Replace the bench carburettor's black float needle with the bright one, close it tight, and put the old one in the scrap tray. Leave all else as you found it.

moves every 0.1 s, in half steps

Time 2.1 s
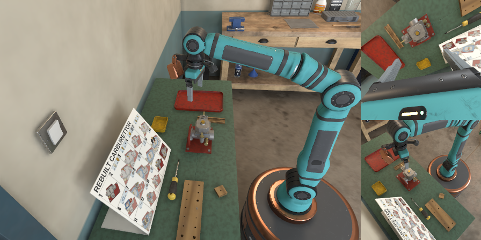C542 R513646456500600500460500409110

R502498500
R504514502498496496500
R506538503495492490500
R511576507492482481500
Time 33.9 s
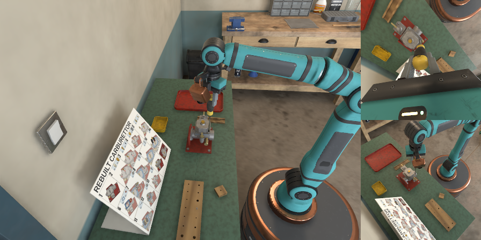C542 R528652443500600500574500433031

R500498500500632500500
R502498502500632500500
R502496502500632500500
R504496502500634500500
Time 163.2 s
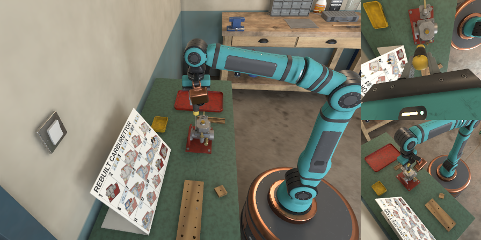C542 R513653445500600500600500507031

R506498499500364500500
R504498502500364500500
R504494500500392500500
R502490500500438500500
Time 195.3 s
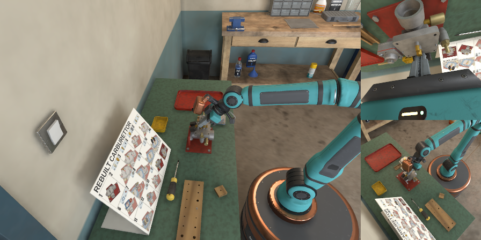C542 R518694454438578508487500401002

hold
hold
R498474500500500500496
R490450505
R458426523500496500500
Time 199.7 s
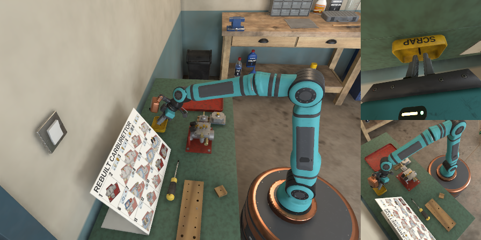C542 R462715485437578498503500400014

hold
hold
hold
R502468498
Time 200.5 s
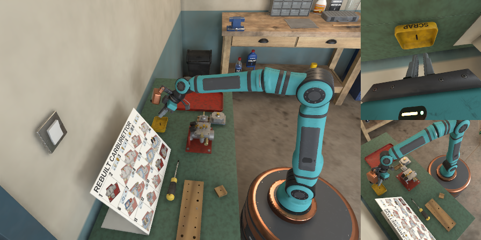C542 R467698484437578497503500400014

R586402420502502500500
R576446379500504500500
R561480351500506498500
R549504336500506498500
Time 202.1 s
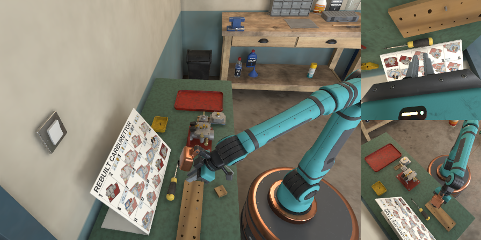C542 R503695375438578508488501401014

R539534357
R528546401498502500500
R516548446
R506536483
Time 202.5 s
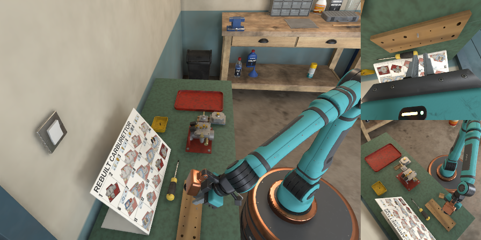C542 R508702359438578509487501401014

hold
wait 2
R502498500
hold
hold
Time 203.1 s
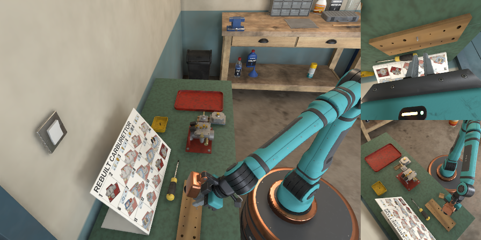C542 R508704358438578508487500401014

R502516502
R502534502
R502550502
R504550500500502500500
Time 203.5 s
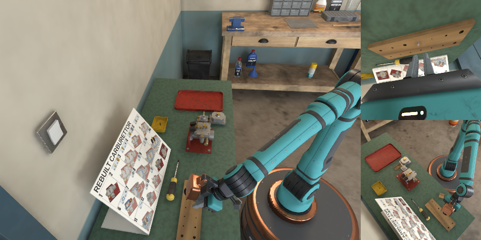C542 R507709358438578508487500401014

R504538500
R504526500
R502512502
R502504502500500500497
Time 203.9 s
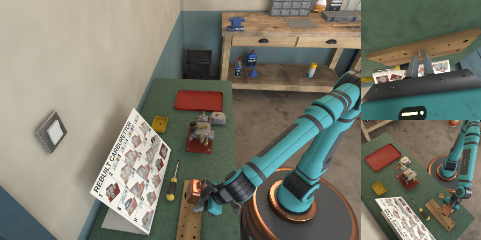C542 R508715358438578509486500401014

hold
hold
R502498500500500500497
hold
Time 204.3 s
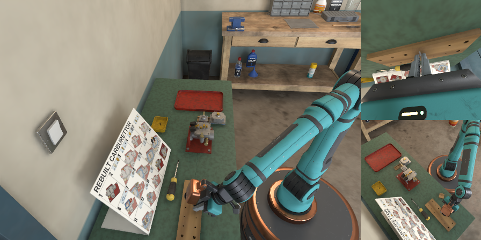C542 R508716358438578509486500401005

R502498500500500500497
R502496502
hold
hold
hold
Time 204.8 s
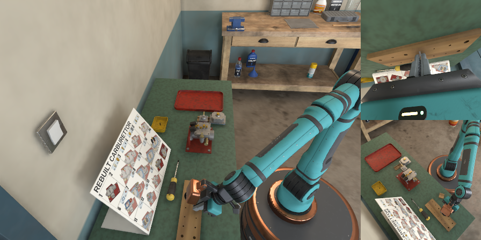C542 R508715358438578509486500401004

R502498500500500500509
hold
R502484502500500500507
R502456504
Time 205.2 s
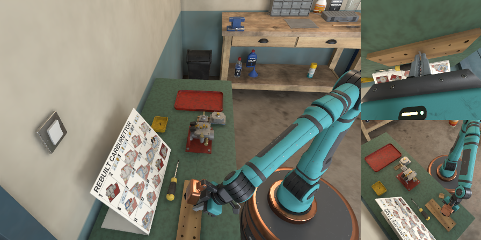C542 R508715358438578509486500401004

R505430528
R509416567
R514420611
R519426641
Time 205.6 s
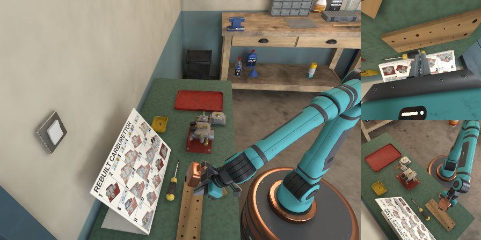C542 R509701371439578508486500401004

R518436653
R519442657
R519446659
R519450661
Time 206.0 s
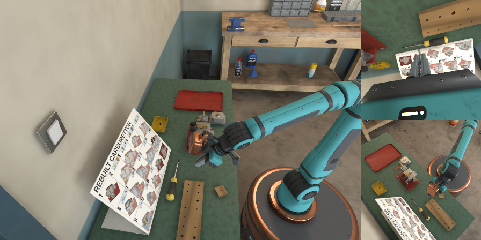C542 R512692398438578508487500401004

R519454663
R519462663
R520468665
R520470665
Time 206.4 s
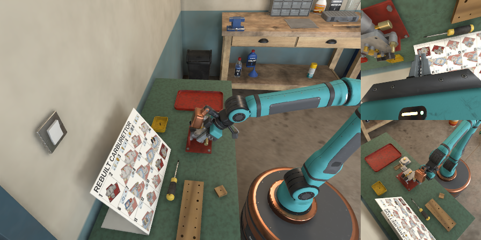C542 R515685426438578508487499401004

R519474663
R519480657
R516498629
R511520583
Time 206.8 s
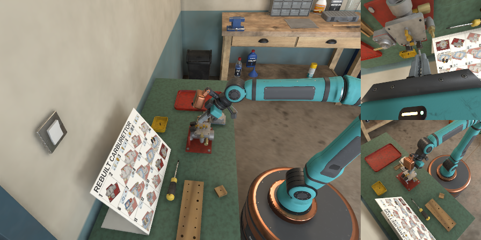C542 R518683451438578508487500401004

R504528540
R501522512
hold
hold
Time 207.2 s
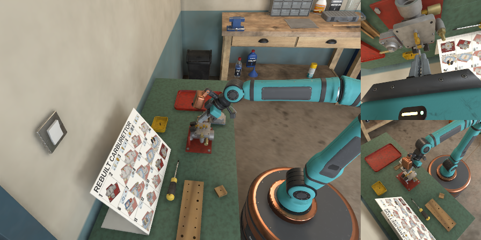C542 R518686454438578509486500401004

R502498498
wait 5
R500514500
R500528500
R500534500
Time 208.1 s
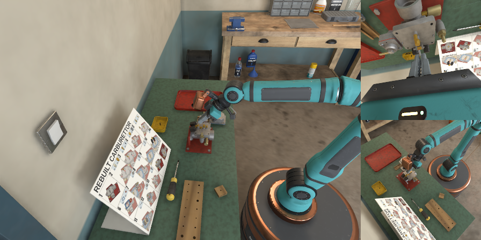C542 R518689454438578509486500401004

R502528500
R502518500
R502512500
R502508500
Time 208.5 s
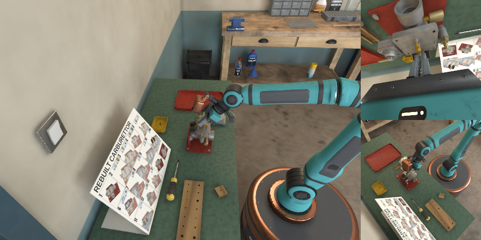C542 R518693454438578509486500401004

hold
hold
hold
R502496500
R500492500
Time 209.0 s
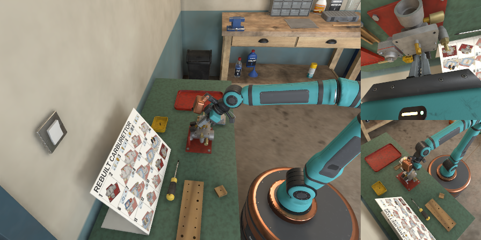C542 R518693454438578509486500401004

hold
R500496500
R502502500
R502506500
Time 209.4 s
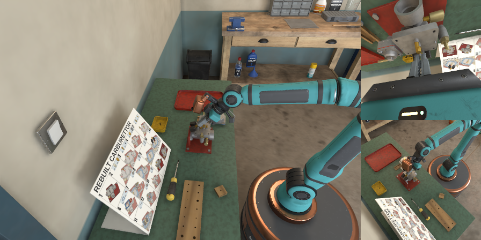C542 R517693455438578509486500401004

hold
hold
hold
R502496500
R504492500
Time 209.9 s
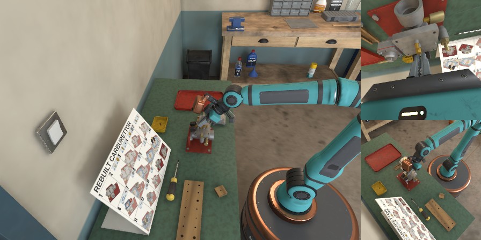C542 R517693455438578509486500401004

hold
R504496500
R502502498
R502506498
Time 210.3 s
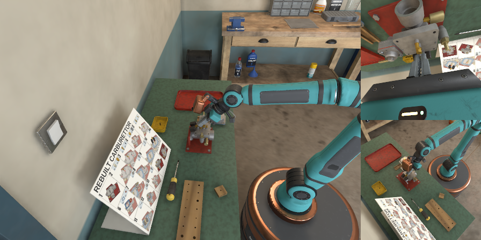C542 R518693455438578509486500401004

hold
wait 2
R502500500
R502502500
hold
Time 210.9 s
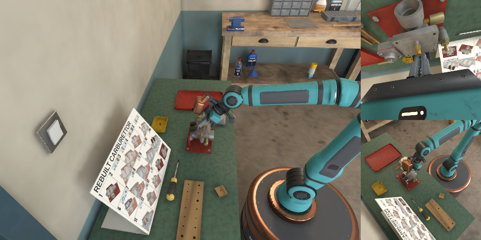C542 R518694454438578509486500401004

R502500500500500500510
R502498500500500500509
hold
hold
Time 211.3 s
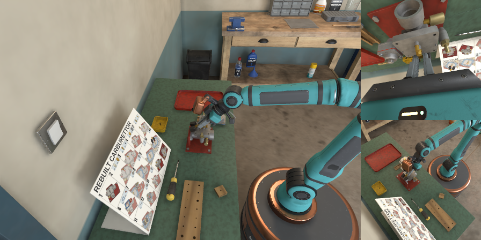C542 R518694454438578509486500401013

hold
hold
R488490501499500490500
R474480503495500474500
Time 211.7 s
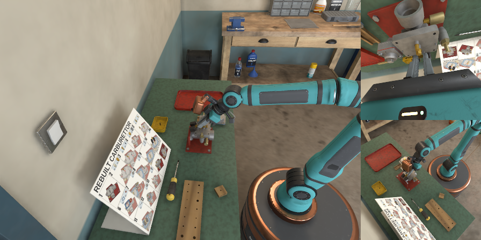C542 R517694454440580509486500401013

R464474504492500447500
R466472504488500425540
R472476503489500413540
R478486500489500417537
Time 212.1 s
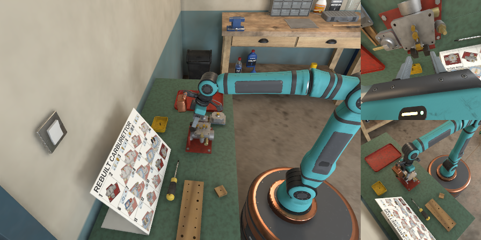C542 R511690455479598503486500401053

R488512499492500441500
R496538498494500466500
R502550500
R502546500
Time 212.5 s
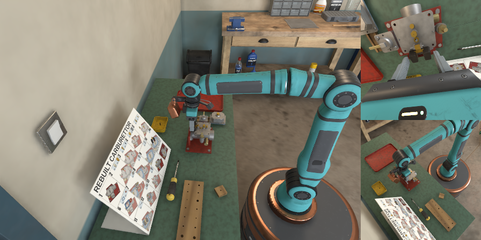C542 R509696455500600500486500401062

R502532500
R502516500500500500497
hold
R502496500500500500497
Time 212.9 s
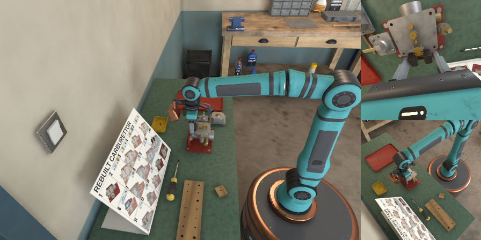C542 R509699455500600500486500401056

hold
R502496500500500500497
hold
R502498500500500500497
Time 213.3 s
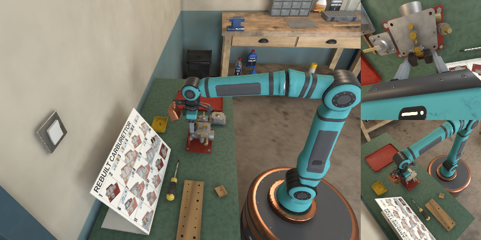C542 R509699455500600500486500401054

hold
hold
R502498500500500500496
R502498500500500500509
hold
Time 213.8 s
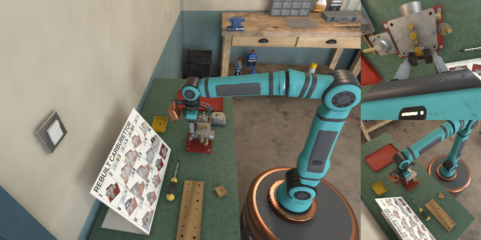C542 R509699455500600500486500401053

hold
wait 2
R500492500
R500484500
R500474500
